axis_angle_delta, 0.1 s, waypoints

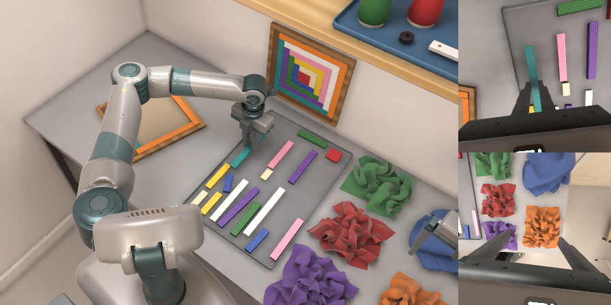R 520 -335 281, 0 0 -100, 0 -100 0, 128. L 612 299 54, 0 0 -100, 12 -99 0, 21. Camera -31 -240 1172, 42 41 -81, 70 -72 -1

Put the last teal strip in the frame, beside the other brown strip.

right position: 0.0 0.1 0.0; rotation: -0.96 -0.26 0.01 0.1
left position: -2.5 11.6 1.5; rotation: -0.02 -0.15 -0.99 4.9; gripper: 0.0
